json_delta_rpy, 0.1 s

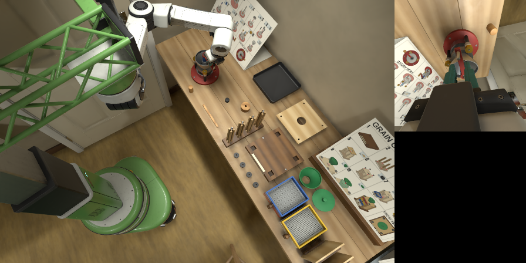R 777 98 192, 5 32 -94, -99 15 0, 21. Base. Camera 295 -491 1203, 19 32 -93, 80 -60 -4

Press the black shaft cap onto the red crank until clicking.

{"arm": {"position": {"x": -0.2, "y": -24.9, "z": 1.0}, "rotation": {"roll": -3.5, "pitch": 1.1, "yaw": -3.5}, "grip": 0.40}}
